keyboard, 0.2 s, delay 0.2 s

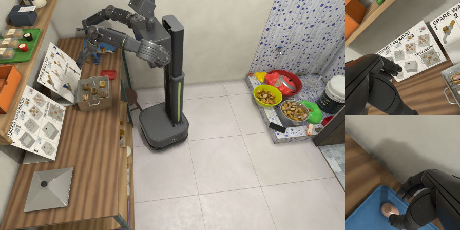R -790 1217 1833, -12 99 -4, -28 0 96, 31, tips 13 18 104, 20 61 105, 5 61 106, -8 34 56, -18 33 50. L -476 829 993, 0 100 0, 91 0 42, 81, tips 13 10 103, 18 -89 104, 3 -90 105, -11 -90 102, -24 -88 86. Base. Camera 1266, 0 80 60, 100 0 0

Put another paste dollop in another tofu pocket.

R> f7 w1
